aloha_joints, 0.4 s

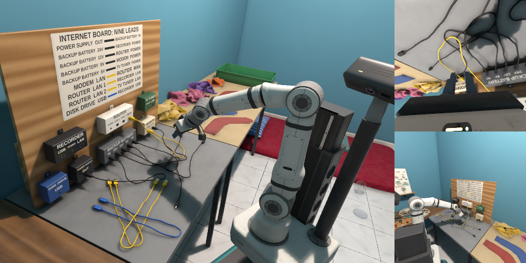R joints 71 -4 121 -19 27 29, 187 -474 882, 5 -61 -79, 100 8 1, 21. Torso joints 225. Base. Camera 833 341 1457, -61 -64 -47, -76 64 10
[1.241, -0.064, 2.119, -0.337, 0.465, 0.511, 0.19, 0.225, 0.000, 0.000, 0.000]

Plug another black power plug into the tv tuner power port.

[1.319, 0.109, 1.931, -0.603, 0.708, 1.087, 0.19, 0.225, 0.000, 0.000, 0.000]
